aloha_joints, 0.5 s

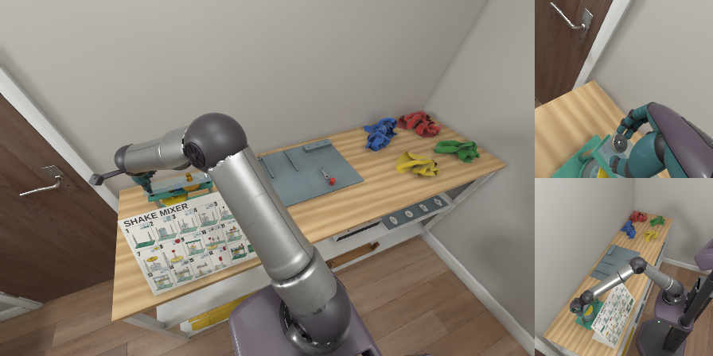R joints -22 47 17 74 -45 32 49, 632 342 223, -2 -1 -100, 97 24 -2, 33, tips 15 23 124, 24 71 125, 6 71 125, -10 41 59, -22 40 53. Torso joints 810. Base. Camera 15 126 832, 61 -25 -75, -37 -93 0
[-0.393, 0.825, 0.298, 1.283, -0.780, 0.567, 0.850, 0.35, 0.015, 0.023, 0.124, 0.024, 0.071, 0.125, 0.006, 0.071, 0.125, -0.010, 0.041, 0.059, -0.022, 0.040, 0.053, 0.810, 0.000, 0.000, 0.000]

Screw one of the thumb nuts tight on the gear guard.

[0.078, 1.187, 1.105, 1.052, -0.621, 0.845, -0.660, 0.33, 0.015, 0.025, 0.124, 0.024, 0.069, 0.125, 0.006, 0.069, 0.125, -0.010, 0.040, 0.066, -0.022, 0.040, 0.058, 0.810, 0.000, 0.000, 0.000]
